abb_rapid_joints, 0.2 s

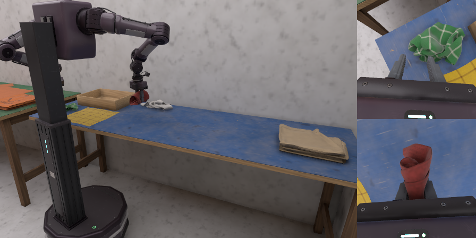R joints 78 45 -113 112 -60 -24 151, 379 -170 152, 10 1 -99, 4 -100 0, 23. L joints -66 -2 14 135 29 -58 37, 130 421 156, 8 46 -88, 94 -32 -8, 43. Torso joints 908. Base. Camera -706 -1258 576, 76 55 -35, 59 -81 0
T_ROB_R: MoveAbsJ [78.2,45.3,-113.0,112.5,-60.4,-24.5,150.9], vmax, fine, tool0;
T_ROB_R: g_MoveTo 22.9;
T_ROB_L: MoveAbsJ [-66.3,-2.4,14.1,135.1,28.6,-57.7,37.2], vmax, fine, tool0;
T_ROB_L: g_MoveTo 43.0;
Set_torso [908.4];
Set_base [0.0,0.0,0.0];

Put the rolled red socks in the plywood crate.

T_ROB_R: MoveAbsJ [78.2,44.8,-112.9,112.4,-60.7,-24.5,151.4], vmax, fine, tool0;
T_ROB_R: g_MoveTo 21.0;
T_ROB_L: MoveAbsJ [-66.0,-2.9,15.0,134.9,26.7,-57.8,38.1], vmax, fine, tool0;
Set_base [0.0,6.1,1.1];
